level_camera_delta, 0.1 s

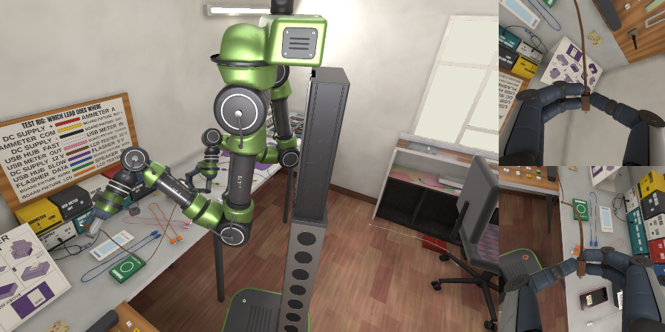R -227 655 914, -59 77 -25, -75 -41 52, 6, tips 0 -13 127, 12 10 129, -12 10 130. L -443 545 571, -64 77 -6, 16 6 -98, 6, tips 0 18 127, 12 -5 129, -12 -5 130. Base. Camera 1757, 1 50 86, 100 -2 0

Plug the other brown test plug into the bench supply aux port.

R500500501500500500494t500504498i500496498m500495497 L500500501500500500494t500496499i500503498m500506497 B501536485
